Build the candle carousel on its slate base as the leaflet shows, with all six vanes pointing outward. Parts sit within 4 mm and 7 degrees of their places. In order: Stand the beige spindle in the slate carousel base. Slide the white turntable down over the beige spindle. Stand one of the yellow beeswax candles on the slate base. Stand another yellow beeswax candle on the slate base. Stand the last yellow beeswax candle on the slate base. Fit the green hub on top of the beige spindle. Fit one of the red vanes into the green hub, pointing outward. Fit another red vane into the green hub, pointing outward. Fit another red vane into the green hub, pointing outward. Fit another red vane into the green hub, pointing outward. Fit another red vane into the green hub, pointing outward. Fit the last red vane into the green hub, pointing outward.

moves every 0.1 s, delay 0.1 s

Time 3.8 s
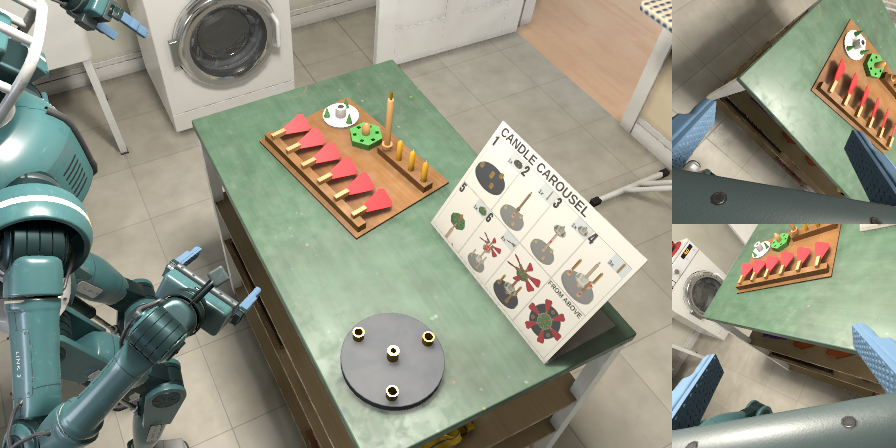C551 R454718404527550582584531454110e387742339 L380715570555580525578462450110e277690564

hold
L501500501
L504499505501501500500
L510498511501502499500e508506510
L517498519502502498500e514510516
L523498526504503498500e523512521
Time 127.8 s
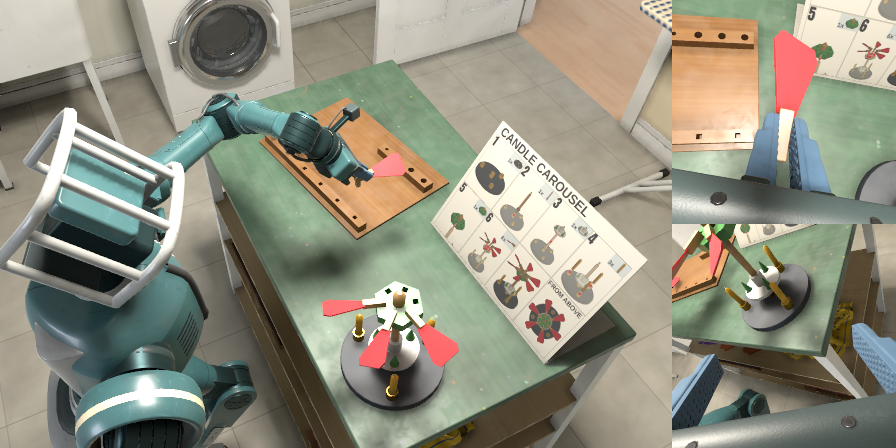C551 R504743328537550578577531444110e429766271 L517735477558577527541501409011e442728512

L527473442500507500500e534462462
L527474441500507500500
L525476439500507499500
L523479438500508499500
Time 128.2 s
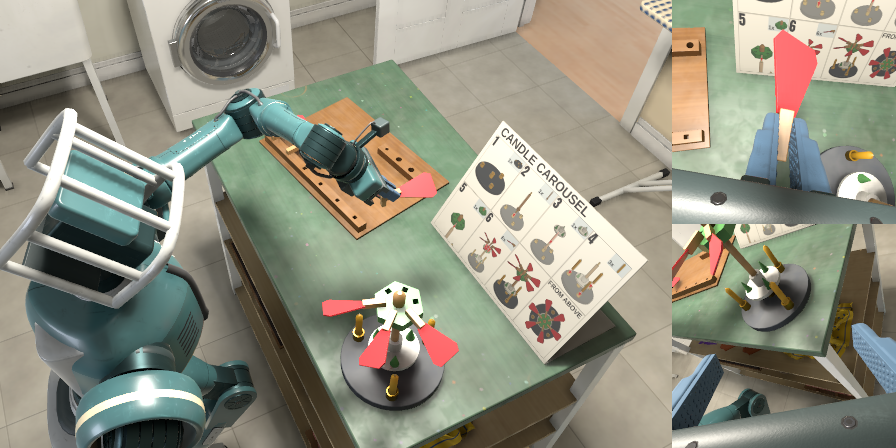C551 R504743328537550578577531444110e429766271 L529724452560577522532501405011e457713497

L521481436500508499500
L518485435500508499500
L512493432500508499500
L505501433499509499500
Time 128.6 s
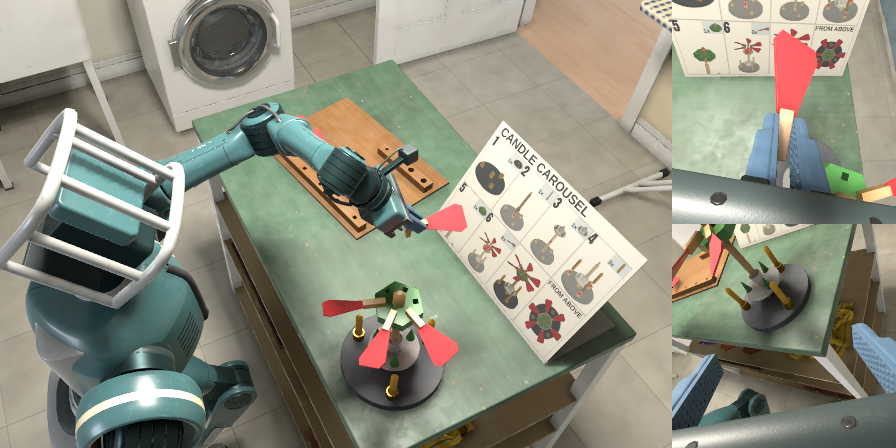C551 R504743328537550578577530444110e429766271 L538716426563577515522501402011e468706475

L495513440499509499500
L486522452499507500500
L483525468500505500500
L485520483500503500500
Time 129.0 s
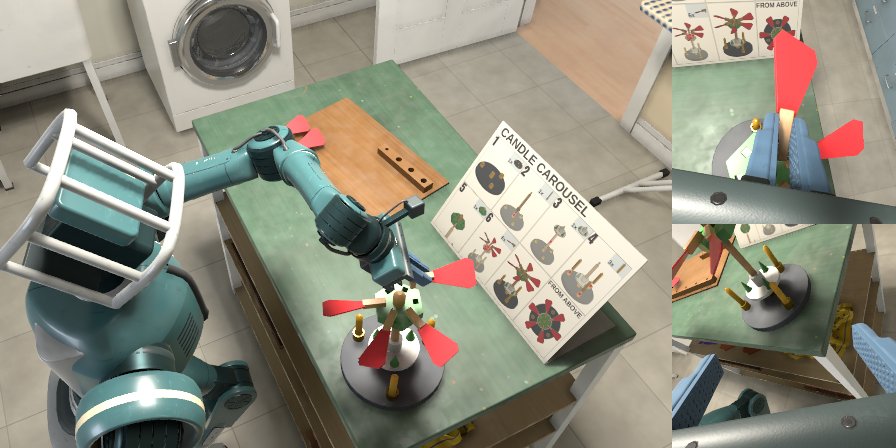C551 R504743327537550578577531444110e429766271 L535722399564576507510501401011e472707459

L491512493
hold
hold
hold
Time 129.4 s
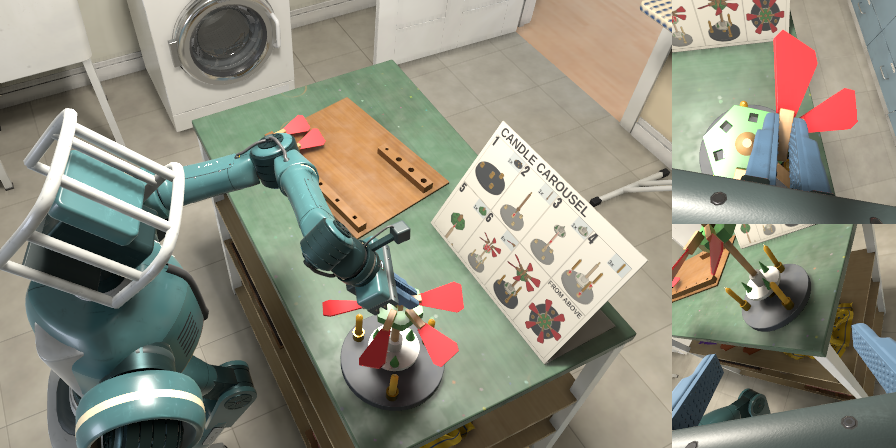C551 R504743328537550578577531444110e429766271 L532726396565576506508501400011e473709459

hold
hold
L507500507501500500500
L514500514502500499500
L517506517
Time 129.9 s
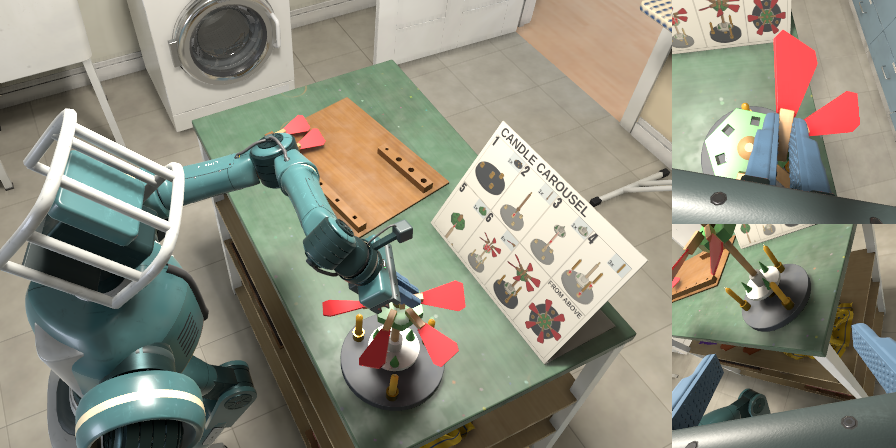C551 R504743327537550578577531444110e429766271 L534726398565576507508502400011e472709460

L515511515501500498500
L511511511
L507508506501499499500
L503507502
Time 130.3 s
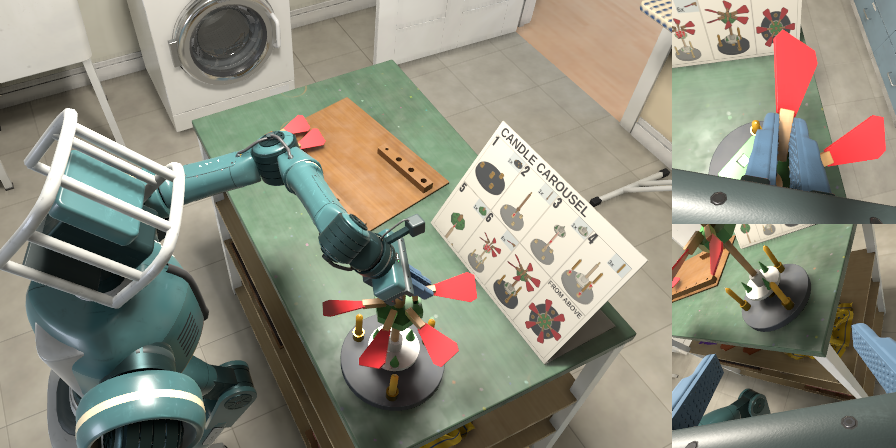C551 R504743328537550578577531444110e429766271 L540729404566575508508503400011e472711463

L501507501
L500506500
L500506500
L500507500
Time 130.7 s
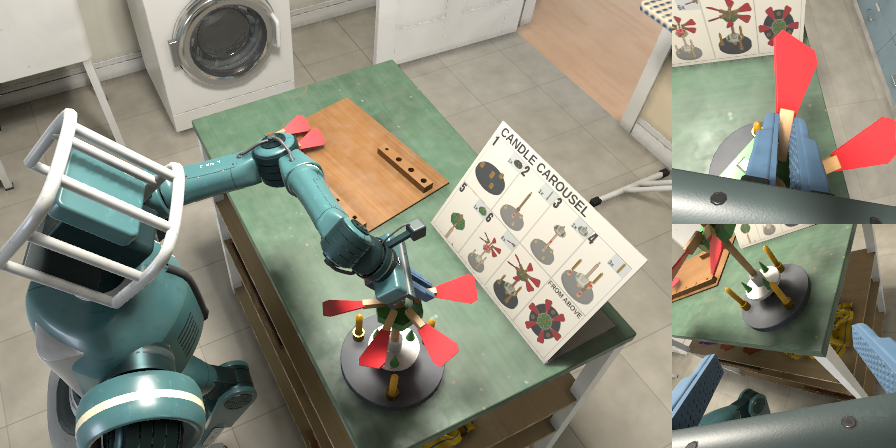C551 R504743328537550578577531444110e429766271 L540733404566574509509504401011e473713464

L500507500
hold
hold
L500500500
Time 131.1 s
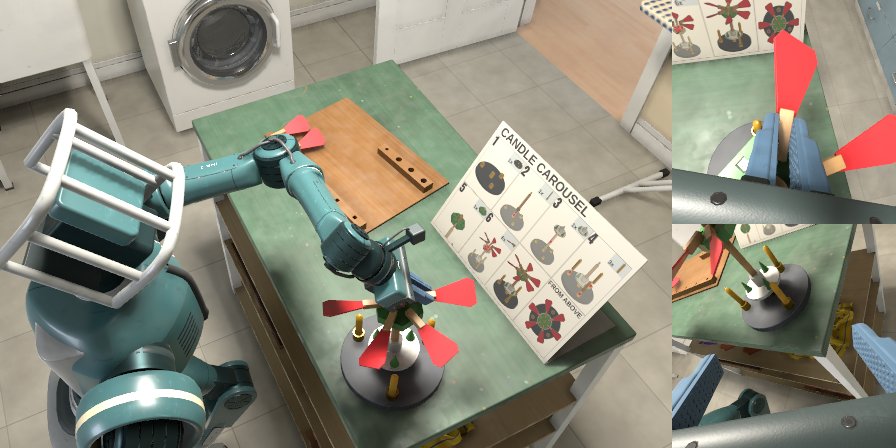C551 R504743327537550578577531444110e429766271 L540734404566574509509504401011e473714464

hold
L500501500
L500504500
L500507501
L500507501
L500505500500501500500
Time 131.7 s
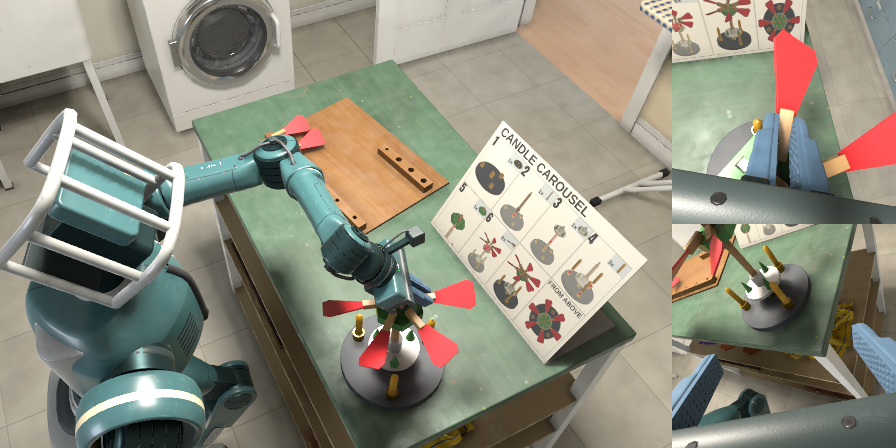C551 R504743327537550578577531444110e429766271 L540736404566574509509504401011e473714464

L500503498499506501500
L501503496499511501500
L501503493499516501500
L500503491499519502500
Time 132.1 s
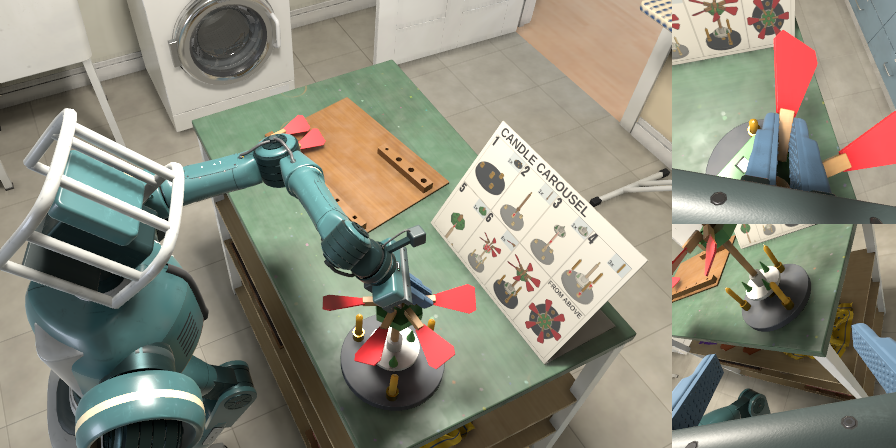C551 R504743328537550578577531444110e429766271 L540737403566575502499503400011e473716466

L499503490499523502500
L498503489499526502500
L497503489499527501500
L495503489500528501500
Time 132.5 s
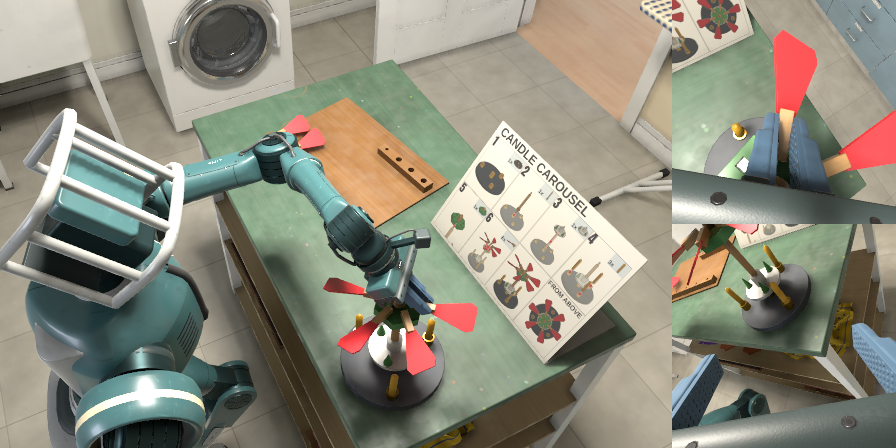C551 R504743327537550578577531444110e429766271 L540737398560576477462501407011e471720473

L494502489500528501500
L494502490500527501500
L494502492500525500500
L493502493499522500500
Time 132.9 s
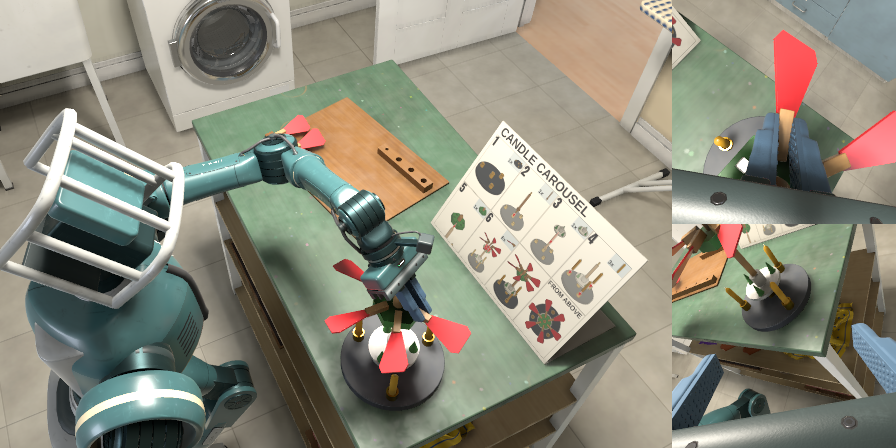C551 R504743327537550578577531444110e429766271 L537737394547577457431502428011e471723475

L494502495500518500500
L495502496500515500500
L497502497500509500500
L499502498500504501513
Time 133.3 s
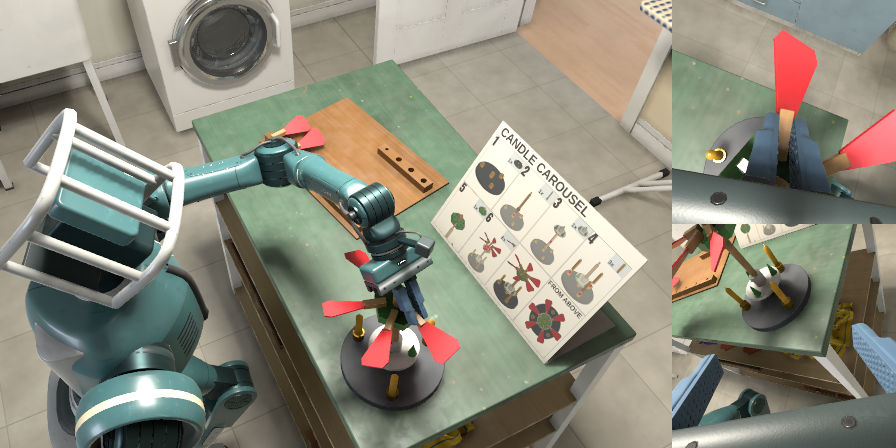C551 R504743327537550578577531444110e429766271 L535737393538577448418502442011e471725475

L500502499
hold
hold
hold
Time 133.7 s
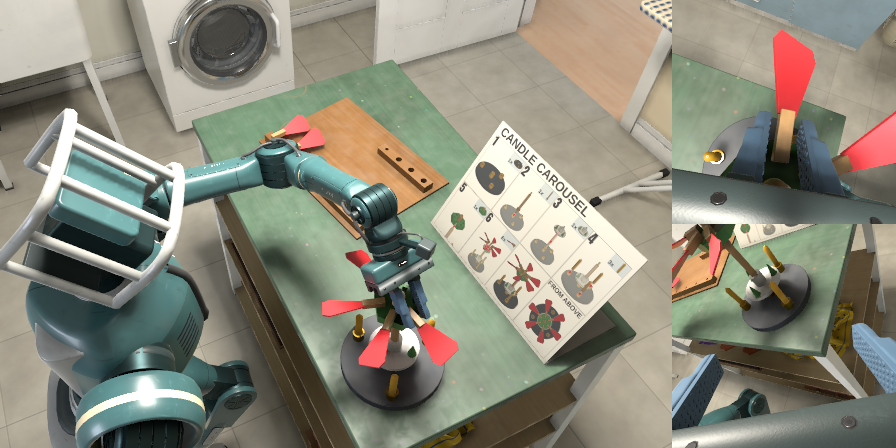C551 R504743328537550578577531444110e429766271 L535738393536577448417501444024e471725474

hold
L498496503
L496492506
L493486510
L491482513
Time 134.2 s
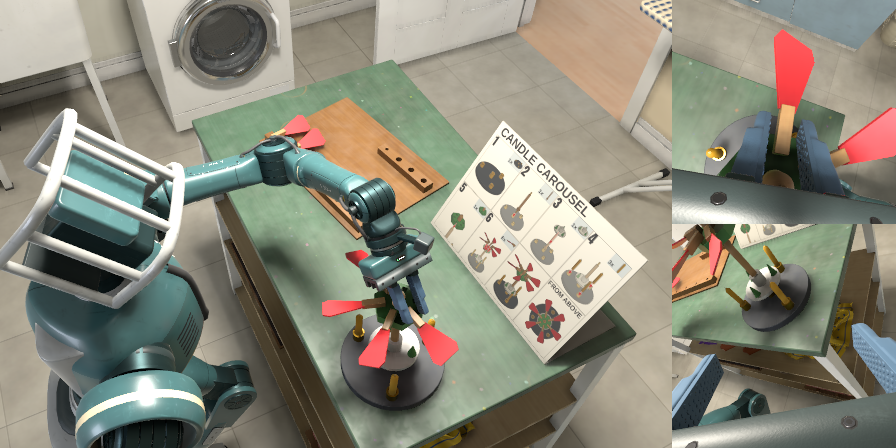C551 R504743328537550578577531444110e429766271 L534735394537577448417501444024e471725475

L487476521500498500500
L484472529500496500508
L482477539500493500500
L481486546500489500500
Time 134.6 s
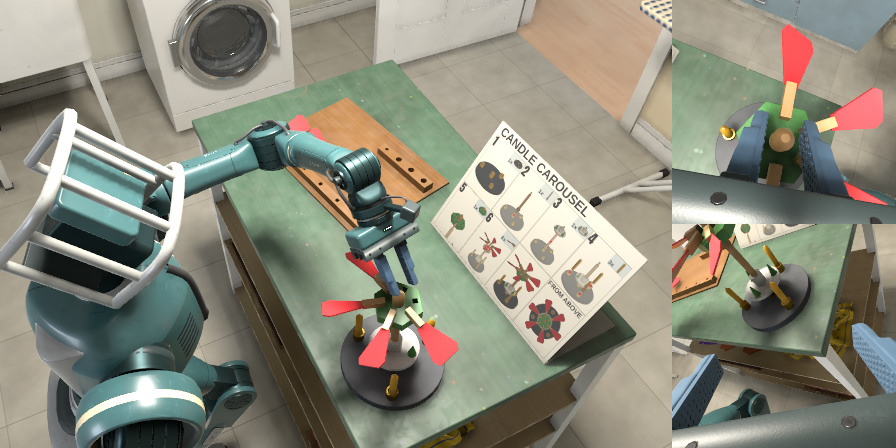C551 R504743327537550578577531444110e429766271 L528725404539577449420501440031e468721482

L480498555500484501500
L479508561500481501500
L478516565500479501500
L477519564500480501500
